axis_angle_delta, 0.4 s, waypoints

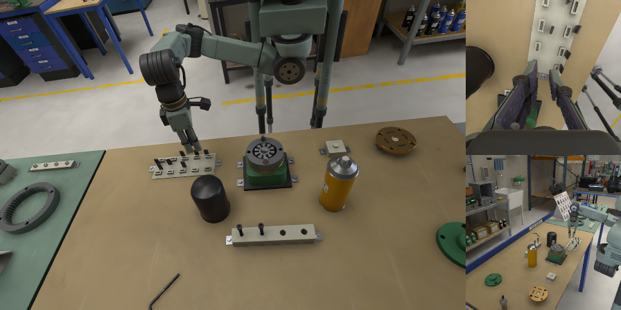R 604 -253 115, 0 1 -100, -91 -41 0, 17. Base. Camera 1030 45 600, -61 -26 -75, -22 96 -15

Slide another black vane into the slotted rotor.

position: 0.8 -5.6 -4.6; rotation: -0.04 -0.01 -1.00 18.6
base: 0.0 0.0 0.0
